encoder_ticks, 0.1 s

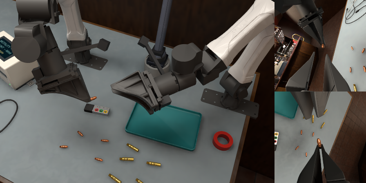R joints 22 8 83 63 72 78, 387 -66 221, 27 45 -85, 71 50 49, 6. L joints 39 -17 145 -29 84 110, 339 -7 234, 69 -71 -15, -35 -15 -93, 26. Camera 740 208 736, -61 -24 -75, -38 93 1
2299,2138,2988,2769,2865,2936,6,2497,1851,3697,1717,3001,3295,26

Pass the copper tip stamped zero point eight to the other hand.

2299,2138,2988,2769,2865,2936,0,2499,1851,3697,1718,3002,3295,23
